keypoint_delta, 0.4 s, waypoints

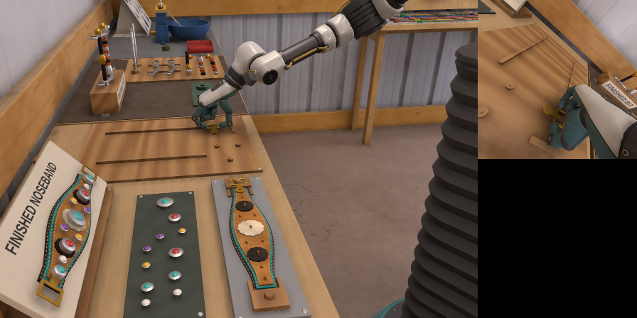R -75 494 1148, -4 100 0, -99 -4 -13, 19, tips 17 23 107, 17 69 108, 6 44 68, -10 40 60, -21 40 55. Base. Camera 498, 0 46 89, 100 0 0

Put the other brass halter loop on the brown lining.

R500489500485499498514501502t500505499i501493498m500500497r500501497l500501497 B500500500
